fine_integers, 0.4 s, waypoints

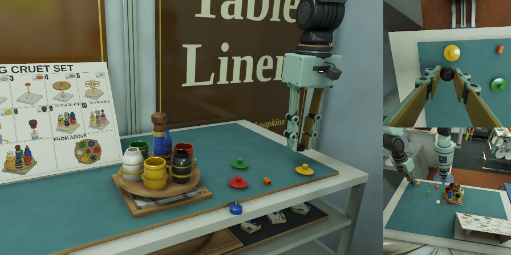R 726 -197 87, 1 -1 -100, 18 98 -1, 33. Camera 174 451 381, 83 -45 -32, -47 -88 3
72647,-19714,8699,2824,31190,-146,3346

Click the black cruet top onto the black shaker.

71140,-9433,11774,2804,31317,66,2809
